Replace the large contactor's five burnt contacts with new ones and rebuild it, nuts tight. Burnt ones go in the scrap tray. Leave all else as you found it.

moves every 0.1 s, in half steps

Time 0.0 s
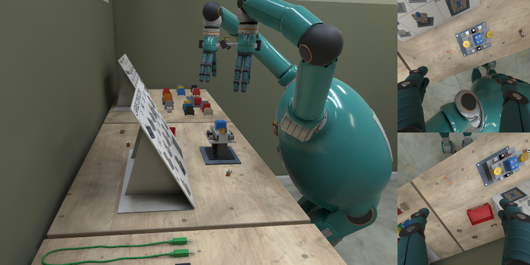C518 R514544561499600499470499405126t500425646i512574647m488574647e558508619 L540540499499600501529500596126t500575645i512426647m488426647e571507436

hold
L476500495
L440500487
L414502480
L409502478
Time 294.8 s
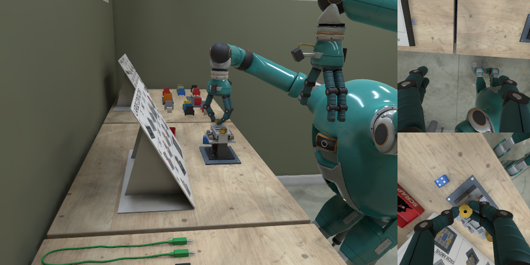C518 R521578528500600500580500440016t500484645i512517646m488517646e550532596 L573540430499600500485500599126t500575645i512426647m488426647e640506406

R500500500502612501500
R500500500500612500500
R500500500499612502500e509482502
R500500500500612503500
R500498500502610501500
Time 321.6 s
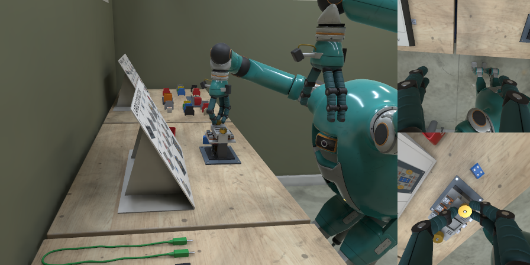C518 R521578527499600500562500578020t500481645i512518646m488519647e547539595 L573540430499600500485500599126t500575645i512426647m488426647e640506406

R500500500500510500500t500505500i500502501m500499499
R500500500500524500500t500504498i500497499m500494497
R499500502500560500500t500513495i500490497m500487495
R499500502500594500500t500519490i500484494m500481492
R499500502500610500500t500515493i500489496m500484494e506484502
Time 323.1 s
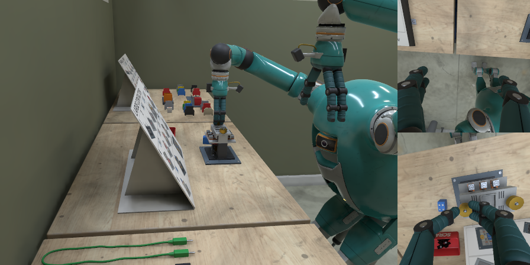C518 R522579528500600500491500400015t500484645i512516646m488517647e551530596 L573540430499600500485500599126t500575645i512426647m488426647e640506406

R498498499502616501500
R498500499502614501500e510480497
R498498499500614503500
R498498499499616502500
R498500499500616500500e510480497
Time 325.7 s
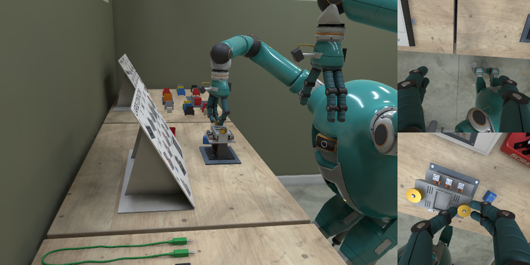C518 R522578527500600499442501582023t500480645i512519646m488520647e557518593 L573541430499600500485500599126t500575645i512426647m488426647e640506406

R502502501500386500500t500500499e490520507
R502502501501386498500
R502500501500384497500e491518506
R500500503498384499500
R500500503498386499500m500501500
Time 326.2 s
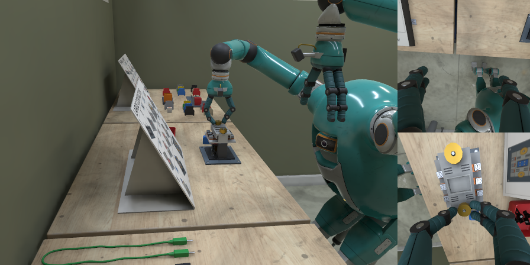C518 R522578527500600500401500488023t500479645i512519646m488520647e554524595 L573540430499600500485500599126t500575645i512426647m488426647e640506406

R499500502500386500500e493516502
R499500502500384500500
R499500502500384500500
R499500502501386498500m500500499e493514500
R497500500501386498500
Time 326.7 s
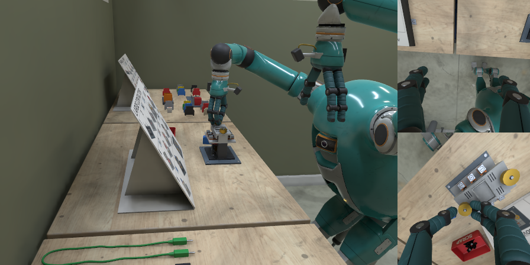C518 R522579528500600500462500408023t500480644i512520646m488521647e552529596 L573540430499600500485500599126t500575645i512426647m488426647e640506406

R498500499498384499500t500500501
R497502500498384499500e493516500
R497500500500386500500i500501500
R498498499500386500500i500499500
R498500499501384498500i500499500e496512499
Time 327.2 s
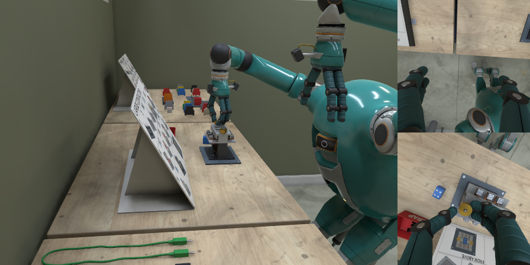C518 R521578527500600500562500422024t500479645i512520646m488521647e550533596 L573540430499600500485500599126t500575645i512426647m488426647e640506406

R498500499501384498500
R500500497500386500500
R500500497498386499500e494514498
R500500497500384500500
R500500497500384500500
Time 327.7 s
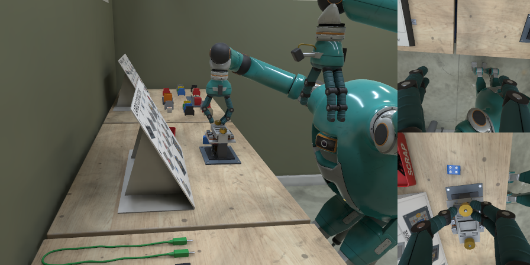C518 R521578527500600500599500517024t500479645i512520646m488521647e548537595 L573540430499600500485500599126t500575645i512426647m488426647e640506406

R501502498501386498500e495512496
R501500498501394498500
R501500498498432499500
R500500500498474499500t500499500i500501500
R499500502500496500500
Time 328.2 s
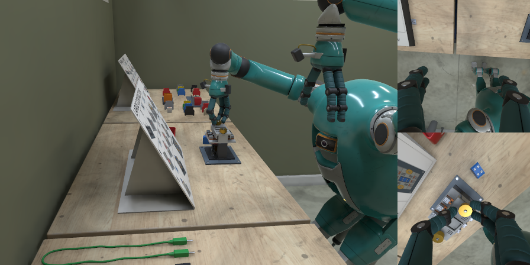C518 R521579527500600500562500579024t500479645i512520646m488521647e547540595 L573540430499600500485500599126t500575645i512426647m488426647e640506406

R500500500
Rt500504500i500496500m500496500
R500500500500502500500t500505500i500495500m500495500
R500500500500504500500t500505500m500495500
R500500500500510500500t500502500i500495500m500500499
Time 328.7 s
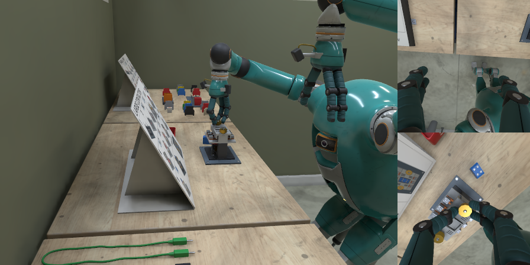C518 R521578527500600500564500577019t500482646i512517647m488519647e547540594 L573540430499600500485500599126t500575645i512426647m488426647e640506406

R500500500500524500500t500508497i500494498m500493498
R499500502500560500500t500517493i500488495m500486495e504486501
R499500502502594501500t500518492i500488495m500485495
R500500500500610503500t500515493m500487495
R500500500499614502500t500516493m500486495e504486501
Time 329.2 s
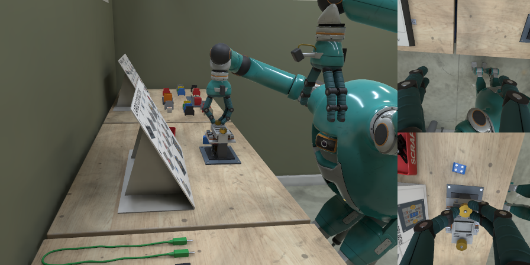C518 R521579527500600500599500516015t500484645i512515646m488518646e548537595 L573540430499600500485500599126t500575645i512426647m488426647e640506406

R500498500499616502500t500516493i500488495m500485495
R500498500500616500500t500519491i500486494m500483494
R500500500500614500500t500521490i500484493m500482493e506484499
R498498499500614503500t500522489m500481493
R498498499500614503500
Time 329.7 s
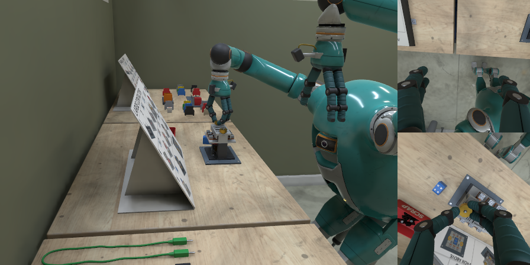C518 R522579528500600501562500421015t500484645i512515646m488518646e550533596 L573540430499600500485500599126t500575645i512426647m488426647e640506406

R498498499499616502500e507482500
R498500499499616502500
R498498499502616501500e508480499
R498498499502614501500
R498498499500614503500
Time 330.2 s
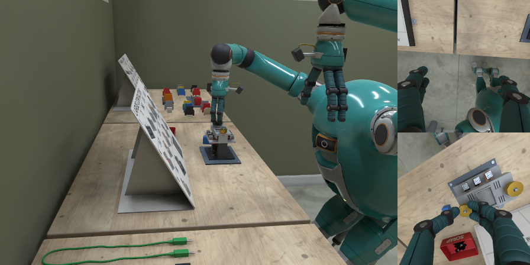C518 R523579527501600500462501408015t500484645i512515646m488517646e551529596 L573540430499600500485500599126t500575645i512426647m488426647e640506406

R497500500499616502500e508480499
R496498499500616500500
R497498500502616501500
R497500500500614503500e510480497
R497500500500614503500
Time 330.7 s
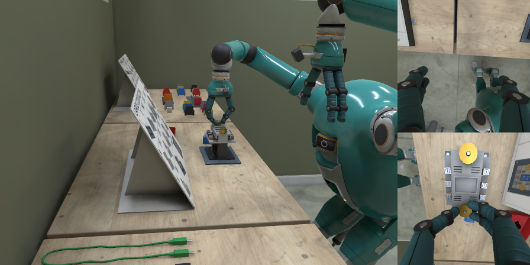C518 R523579527500600500401500489015t500484645i512515646m488517646e553524595 L573541430499600500485500599126t500575645i512426647m488426647e640506406

R496498502502616501500
R496498502500616500500e509480494
R496498502500616500500
R498498503502616501500e512476494
R499500504502612501500
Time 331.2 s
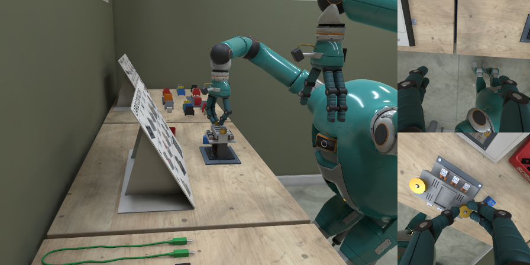C518 R522579526500600499441501581014t500484645i512513645m488518647e556519593 L573540430499600500485500599126t500575645i512426647m488426647e640506406

R499500504502596501500
R504500505501578498500i500489495m500479491e509484494
R506500505501564498500i500494498m500477491
R508500506503550500500
R509502504503528500500i500500501m500475489
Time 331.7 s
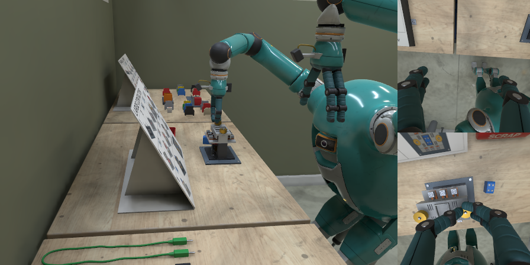C518 R521578526499600499498501600004t500491642i512504643m488520647e558515592 L573541430499600500485500599126t500575645i512426647m488426647e640506406

R509506504501510498500t500515493i500494497m500478492
hold
hold
Rt500508497i500497499m500489497
R510506503502498497500t500500499i500501500m500499500
Rt500499500i500502500m500501500
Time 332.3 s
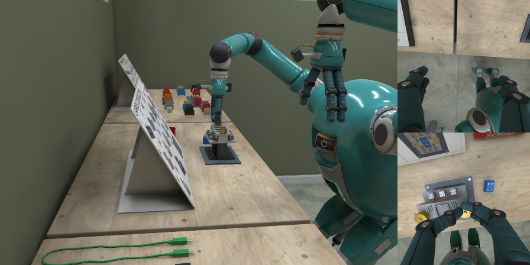C518 R521578526499600499500501600004t500490642i512503643m488520648e558515592 L573541430499600500485500599126t500575645i512426647m488426647e640506406

R509500504502500497500t500497500i500504500m500503500
R504482515t500496501i500506501m500504500
R496464532501496498500t500489502i500517502m500507499
R481468561502492501500t500486502i500521503m500505499
R468494581500492500500t500489502i500516503m500502499e513508550
